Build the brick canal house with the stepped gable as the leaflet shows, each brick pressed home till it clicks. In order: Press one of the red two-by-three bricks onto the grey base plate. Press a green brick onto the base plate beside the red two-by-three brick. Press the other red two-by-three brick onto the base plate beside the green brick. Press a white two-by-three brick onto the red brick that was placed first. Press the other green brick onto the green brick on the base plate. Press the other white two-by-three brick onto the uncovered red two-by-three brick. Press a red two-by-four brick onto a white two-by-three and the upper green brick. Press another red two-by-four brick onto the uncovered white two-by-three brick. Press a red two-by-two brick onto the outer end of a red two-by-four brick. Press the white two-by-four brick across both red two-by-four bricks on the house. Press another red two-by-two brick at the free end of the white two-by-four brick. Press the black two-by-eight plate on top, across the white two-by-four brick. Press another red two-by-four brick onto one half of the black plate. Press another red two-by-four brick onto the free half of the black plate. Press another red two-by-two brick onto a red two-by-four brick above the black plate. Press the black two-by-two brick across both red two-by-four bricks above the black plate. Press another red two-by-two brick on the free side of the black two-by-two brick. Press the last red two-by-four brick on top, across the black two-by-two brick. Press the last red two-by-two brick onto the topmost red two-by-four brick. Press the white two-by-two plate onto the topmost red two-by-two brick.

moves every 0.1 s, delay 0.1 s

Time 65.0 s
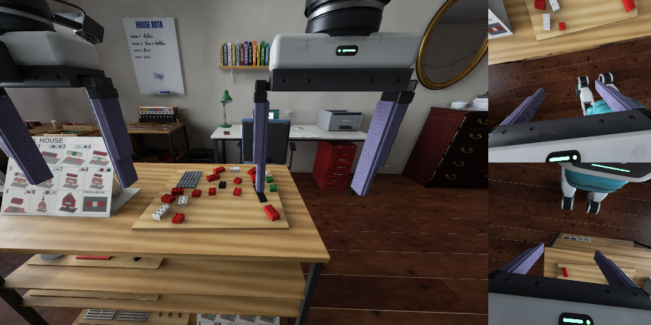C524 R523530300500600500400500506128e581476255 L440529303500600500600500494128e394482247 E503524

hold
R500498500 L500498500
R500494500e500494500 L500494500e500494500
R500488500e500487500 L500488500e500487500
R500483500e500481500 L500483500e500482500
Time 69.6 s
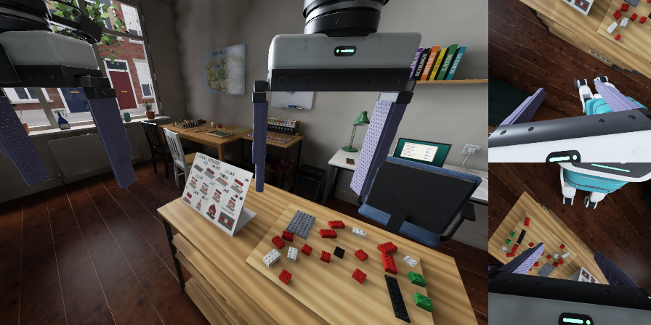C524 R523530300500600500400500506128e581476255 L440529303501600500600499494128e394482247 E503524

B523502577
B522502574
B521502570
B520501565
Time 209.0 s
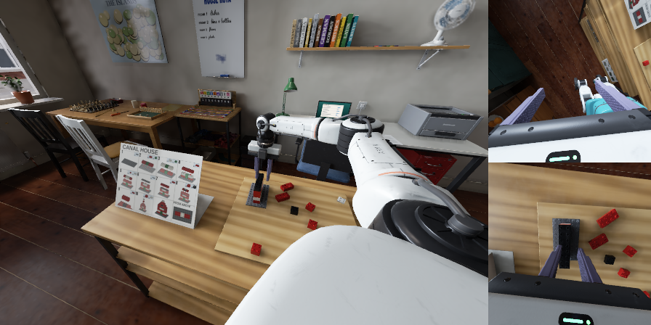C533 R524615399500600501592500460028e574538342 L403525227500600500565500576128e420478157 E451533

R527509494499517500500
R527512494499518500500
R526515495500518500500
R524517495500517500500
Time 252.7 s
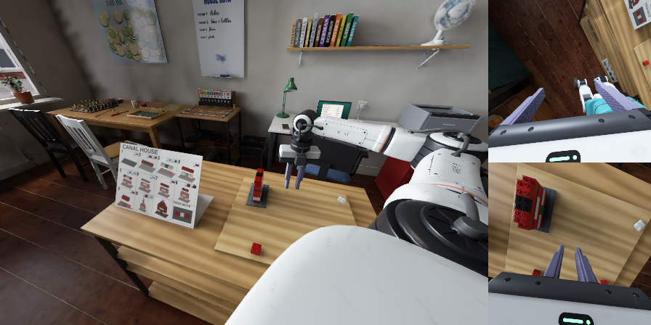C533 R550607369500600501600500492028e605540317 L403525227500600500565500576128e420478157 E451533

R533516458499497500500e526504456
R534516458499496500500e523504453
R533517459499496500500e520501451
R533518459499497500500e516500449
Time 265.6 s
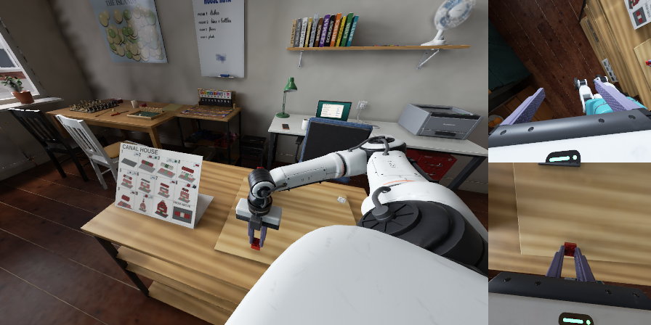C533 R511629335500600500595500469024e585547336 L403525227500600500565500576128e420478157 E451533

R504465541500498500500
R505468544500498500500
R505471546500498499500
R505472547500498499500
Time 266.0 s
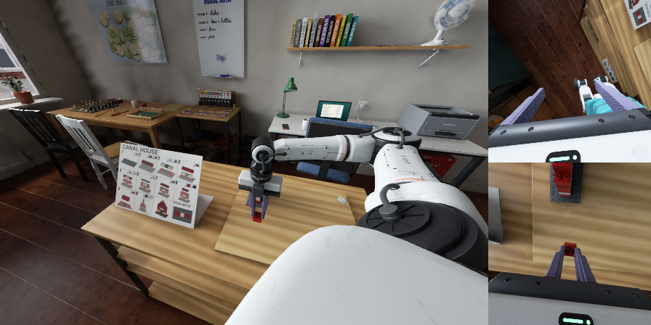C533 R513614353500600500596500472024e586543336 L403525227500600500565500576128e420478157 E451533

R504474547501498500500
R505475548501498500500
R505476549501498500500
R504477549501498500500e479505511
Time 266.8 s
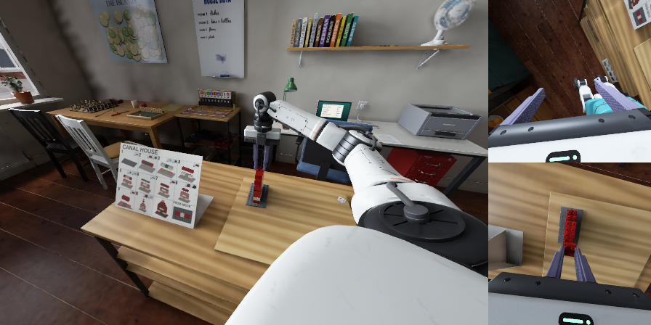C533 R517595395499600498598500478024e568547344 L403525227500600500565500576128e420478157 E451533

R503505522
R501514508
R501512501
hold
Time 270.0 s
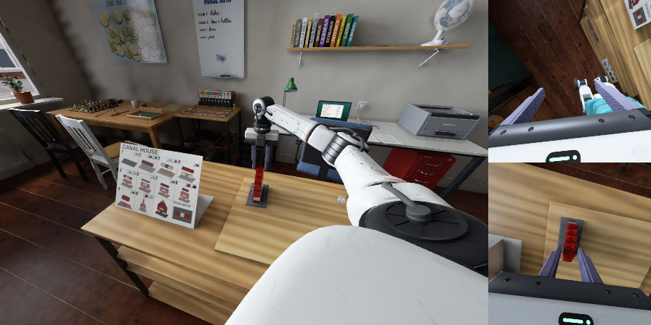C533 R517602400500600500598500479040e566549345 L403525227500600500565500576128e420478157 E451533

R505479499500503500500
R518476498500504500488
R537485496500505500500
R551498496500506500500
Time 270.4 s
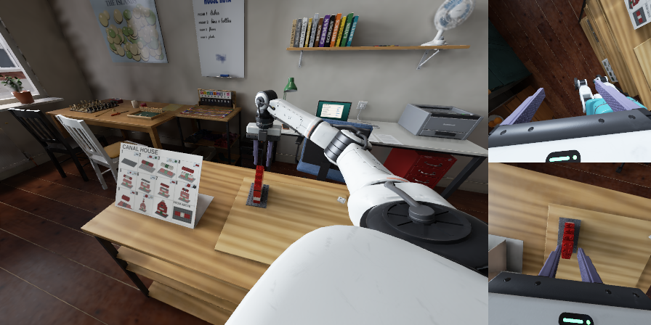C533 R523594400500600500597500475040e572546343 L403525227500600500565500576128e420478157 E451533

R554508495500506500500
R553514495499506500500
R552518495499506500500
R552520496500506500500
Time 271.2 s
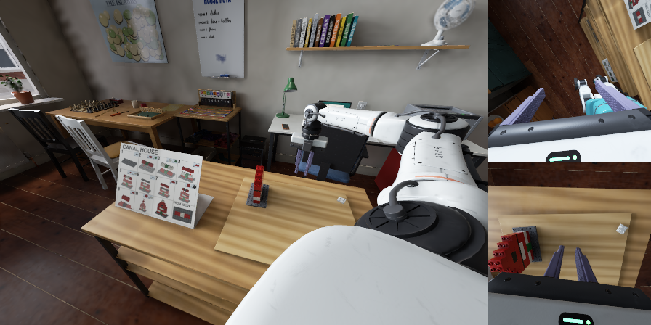C533 R565607396500600500591500458028e596531328 L403525227500600500565499576128e420478157 E451533

R549525496500506500500
R549526496500506499500
R549527496500506499500
R548527496501506500500
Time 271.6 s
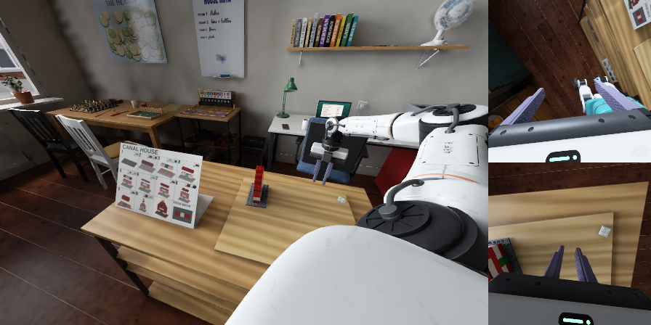C533 R587618394500600500586500449028e599527324 L403525227500600500565499576128e420478157 E451533

R547528495501506500500
R544527496500506499500
R538525497500506499500
R529521498500506500500
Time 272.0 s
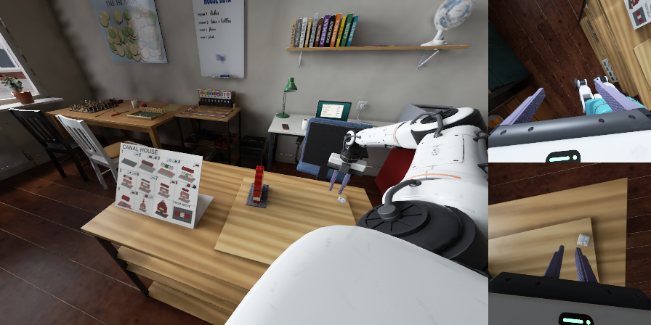C533 R608630392500600500581500441028e598530325 L403525227500600501565499576128e420478157 E451533

R519515498500506500500
R510509499500504499500
R504503500500502499500
R501501500
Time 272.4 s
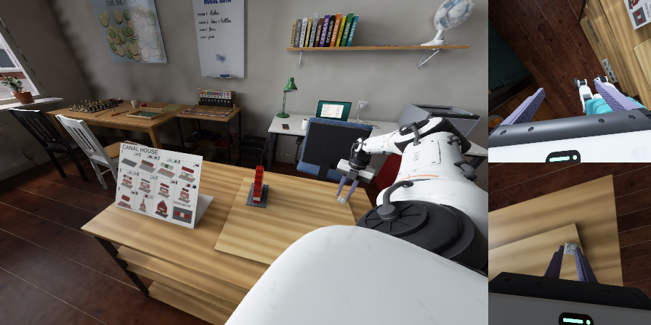C533 R617637391500600500576500435028e596535328 L403525227500600500565499576128e420478157 E451533

hold
hold
R499504499
R498508498500501500500
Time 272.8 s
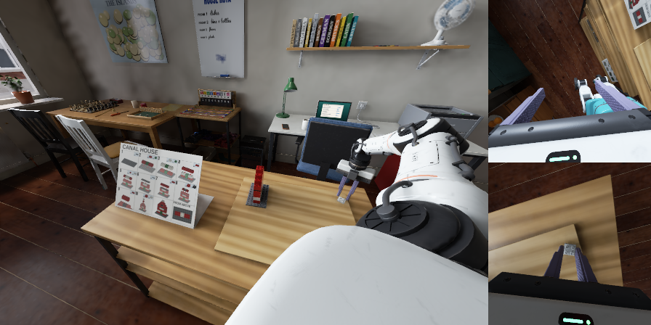C533 R617637391500600500576500435028e596535328 L403525227500600500565500576128e420478157 E451533

R498511498
R500510499
hold
R500502501
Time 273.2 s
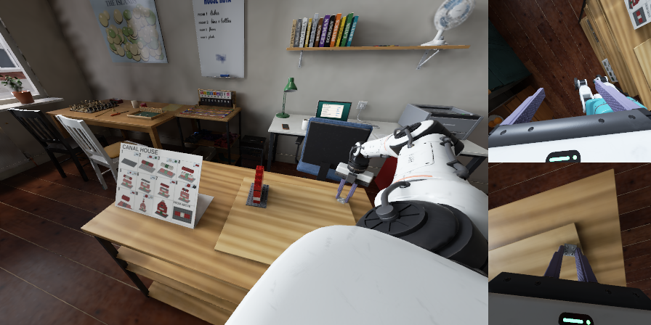C533 R617641391500600500575500434028e595537329 L403525227500600500565500576128e420478157 E451533

R500502500500500500471
hold
hold
hold
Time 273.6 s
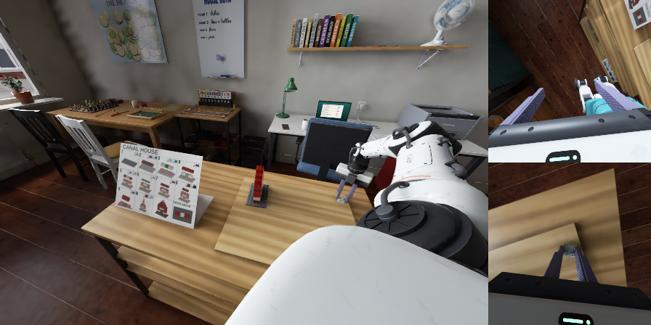C533 R617641391500600500575500434028e595537329 L403525227500600500565500576128e420478157 E451533

hold
hold
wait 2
R492491501500498500500
R483481502500496500500
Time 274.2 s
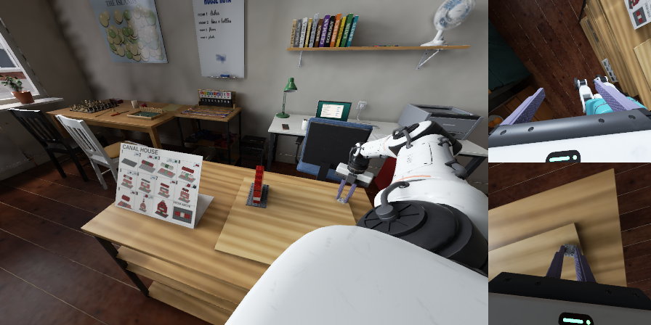C533 R615640391500600500576500435024e595536328 L403525227500600500565500576128e420478157 E451533

R469474503500494500500e511484488
R457472504500493500500
R452473505500493500500
R451475505499493500500
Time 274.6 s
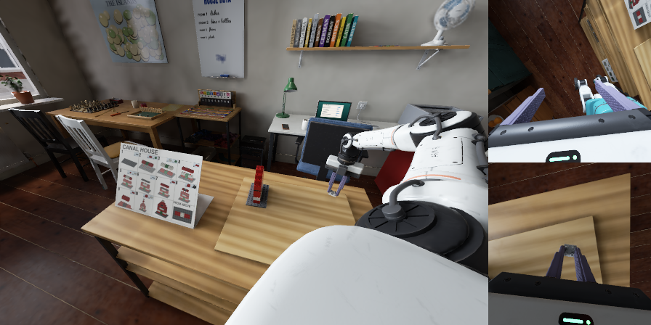C533 R599628392501600501582500443024e599529324 L403525227500600500565500576128e420478157 E451533

R450475505499493501500
R450476505500493501500
R450476505500493501500
R450476504500493501500
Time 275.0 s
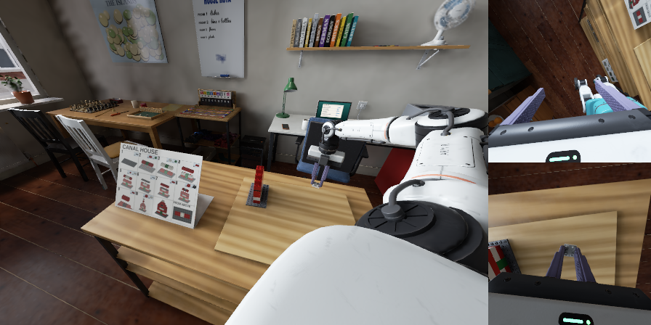C533 R577617395500600500588500452024e598529325 L403525227500600500565500576128e420478157 E451533

R450477505500494500500
R449478505499493500500
R449478505499493500500
R450477505500493501500
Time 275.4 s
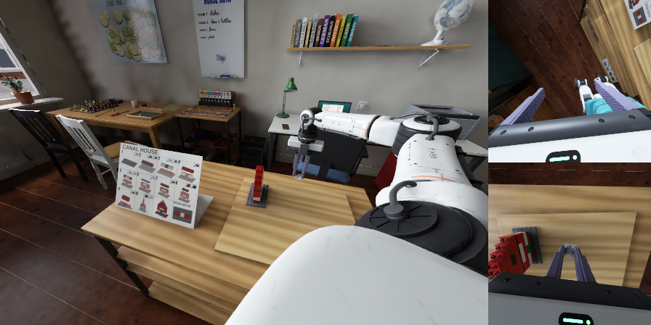C533 R558608397500600500592500460024e594534330 L403525227500600500565500576128e420478157 E451533

R450477505500493501500
R449478505500493500500
R449479505500493500500e462515521
R450480505500493500500e460508519
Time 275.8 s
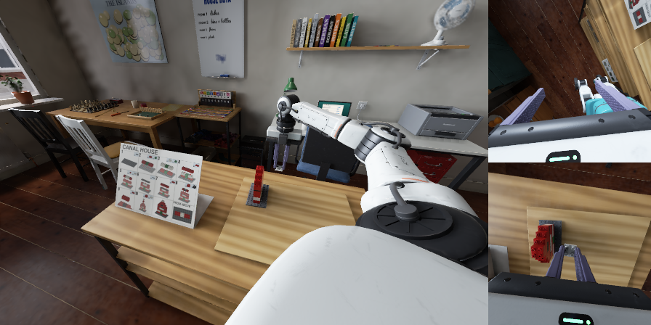C533 R535598399500600500595500470024e582543338 L403525227500600500565500576128e420478157 E451533

R455484504500493500500
R463491503500494500500
R479504503501496500500
R494514501
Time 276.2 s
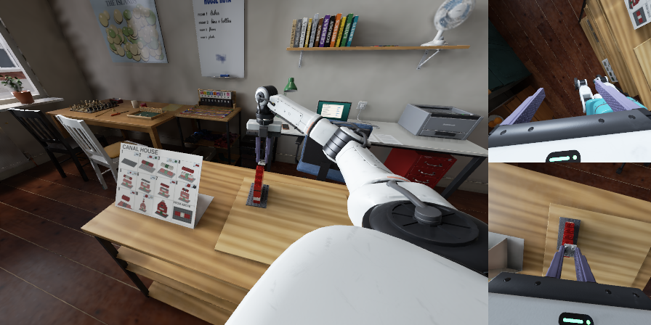C533 R518593400500600500598500479024e566546345 L403525227500600500565500576128e420478157 E451533

R500512500
hold
hold
R500500500
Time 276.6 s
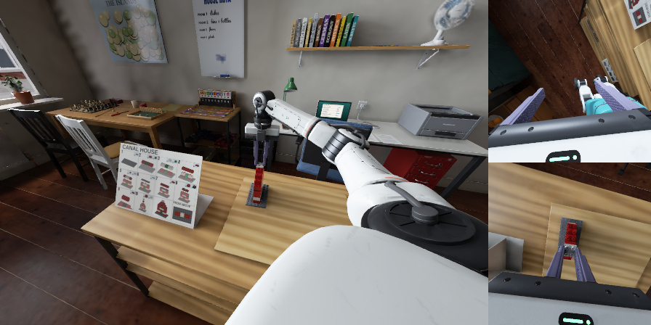C533 R517596400500600500598500480024e565547345 L403525227500600500565500576128e420478157 E451533

hold
R500501500
R499502500500501500500
R499503500
R500503500
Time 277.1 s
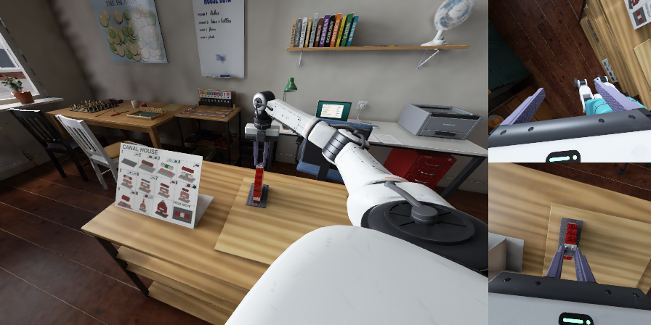C533 R517597401500600500598500479024e565547345 L403525227500600500565500576128e420478157 E451533

R500503500
R500503500
R500503500
R500504500
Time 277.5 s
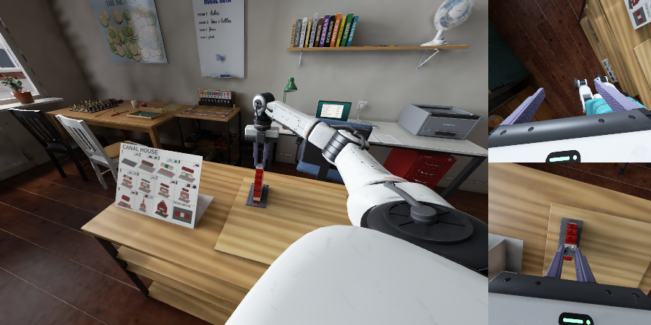C533 R517599401500600500598500479024e565548345 L403525227500600500565500576128e420478157 E451533

R500506500
R500508500
R500511500
R500513500
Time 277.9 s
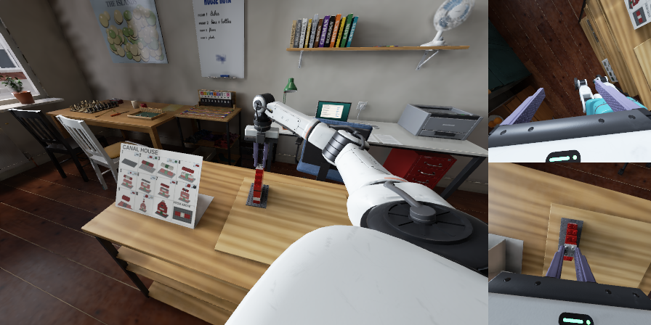C533 R517599401500600501598500479024e565548346 L403526227500600501565499576128e420478157 E451533

hold
hold
R500510500
R500507500
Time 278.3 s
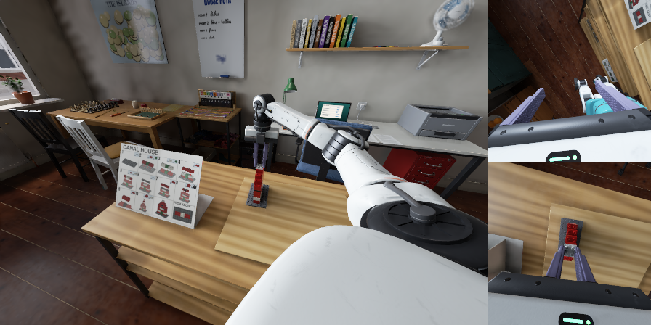C533 R517599401500600501598500479024e565548346 L403526227500600501565499576128e420478157 E451533

R500506500
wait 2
R500504500
R500502500
R500501500
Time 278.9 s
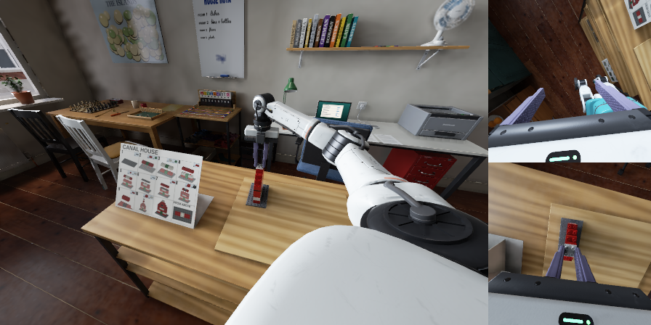C533 R517599401500600501598500479024e565548345 L403525227500600501565499576128e420478157 E451533

R501501500
hold
hold
hold
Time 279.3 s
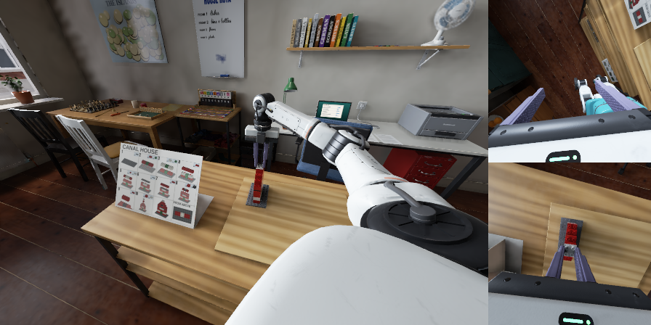C533 R517599401500600501598500479024e565548345 L403525227500600500565500576128e420478157 E451533

R500501500
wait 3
R501501500
R501504500
R500508500
R500510500
R500512500
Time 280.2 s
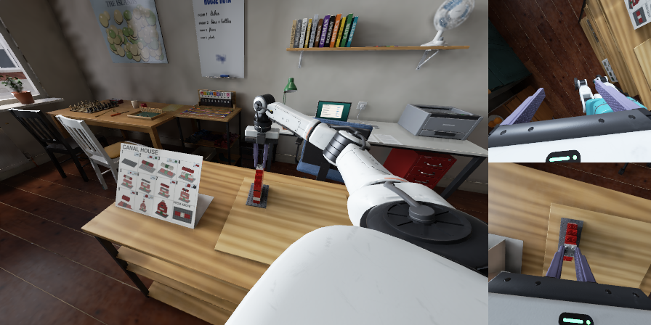C533 R517600401500600501598501479024e566548345 L403525227500600501565499576128e420478157 E451533

hold
hold
R501507500
R501503500
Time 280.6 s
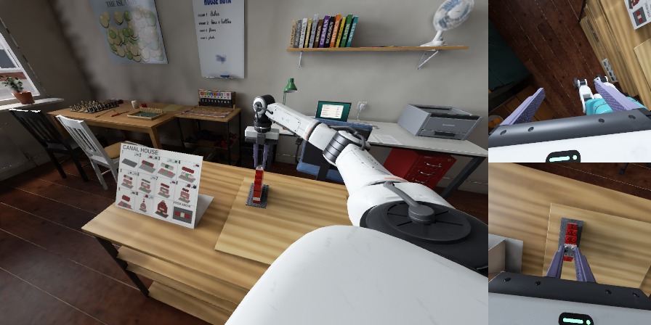C533 R517600401500600501598501479024e566548345 L403526227500600501565499576128e420478157 E451533

R501502500
hold
hold
R500502500499499500516
hold
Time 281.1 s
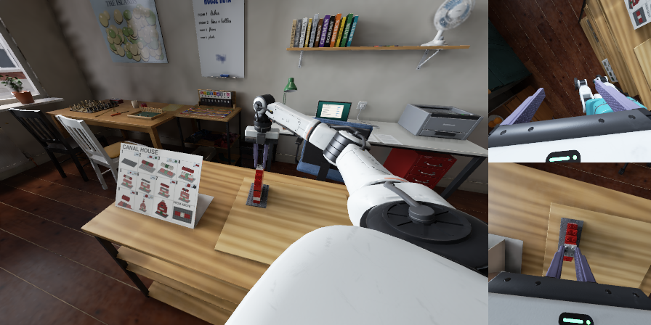C533 R517600401500600501598501479024e566548345 L403525227500600500565499576128e420478157 E451533

hold
hold
hold
R500501500500500500500
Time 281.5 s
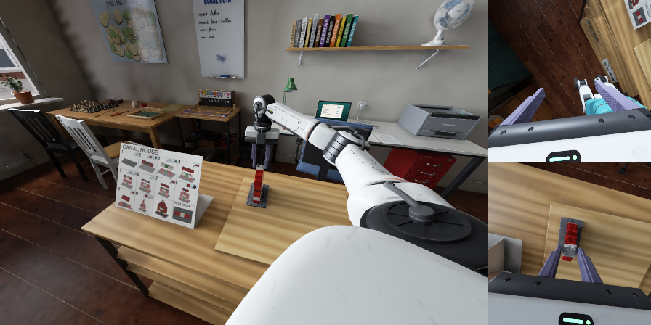C533 R517600400500600500598500479040e566548345 L403525227500600500565500576128e420478157 E451533

R501493500500500500529
R503482499
R512477498
R528478495
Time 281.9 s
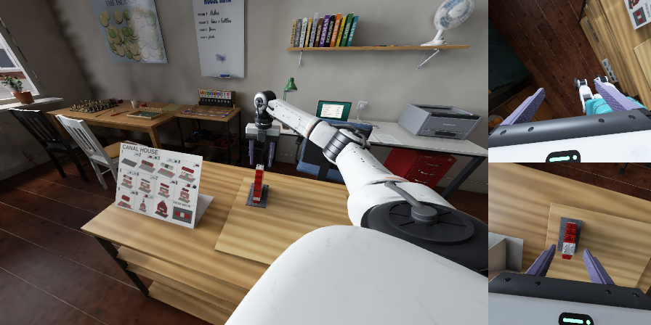C533 R518595400500600500598500479069e566547345 L403525227500600500565500576128e420478157 E451533

R540483492
R544488491
R544491492
R544494492
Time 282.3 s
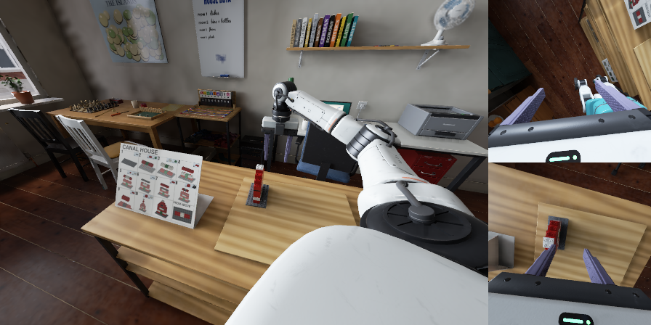C533 R535588397500600500598500479069e578543340 L403525227500600500565500576128e420478157 E451533

R543497491
R541499492
R535502493
R525505495
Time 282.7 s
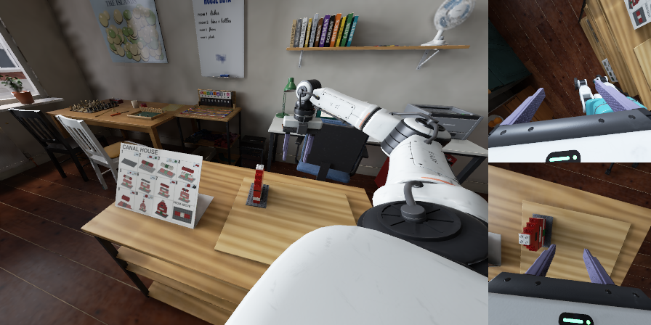C533 R555588393500600500598500479069e594534330 L403525227500600500565500576128e420478157 E451533

R514505497
hold
hold
R500500500
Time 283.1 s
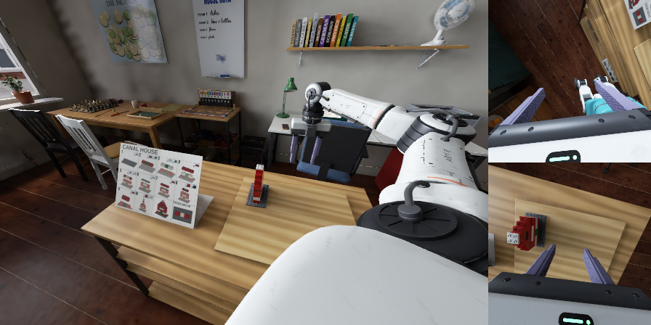C533 R559589392500600500598500479069e596532328 L403525227500600500565500576128e420478157 E451533

hold
hold
hold
hold
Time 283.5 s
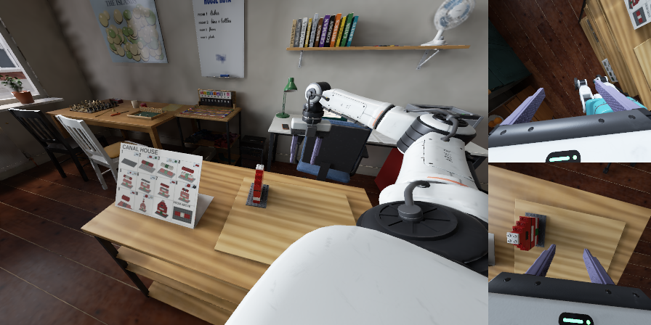C533 R559589392500600500598500479069e596532328 L403525227500600500565500576128e420478157 E451533

hold
hold
hold
hold
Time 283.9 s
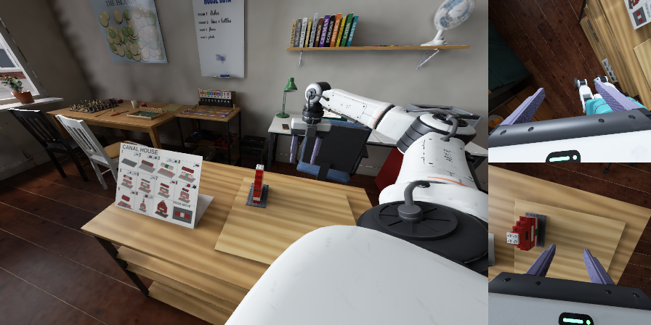C533 R559589392500600500598500479069e596532328 L403525227500600500565500576128e420478157 E451533

done
